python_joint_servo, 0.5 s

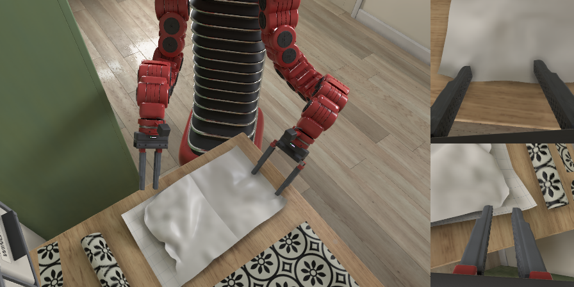R joints -11 11 8 31 13 -36 162, 710 -89 876, 75 7 -66, 41 -83 38, 24. L joints 27 8 16 30 76 -32 156, 606 220 815, 60 -45 -66, -60 -80 0, 80. Torso joints 542. Camera 1039 149 1595, -56 -11 -82, -19 98 0
right.servo_j([-0.190, 0.193, 0.146, 0.545, 0.223, -0.630, 2.827])
right.gripper.move(0.024)
left.servo_j([0.468, 0.143, 0.283, 0.529, 1.325, -0.562, 2.721])
left.gripper.move(0.080)
torso.move(0.542)

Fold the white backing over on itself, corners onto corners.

right.servo_j([-0.098, 0.248, -0.074, 0.490, -0.146, -0.659, 2.958])
left.servo_j([0.450, 0.141, 0.290, 0.526, 1.310, -0.562, 2.715])
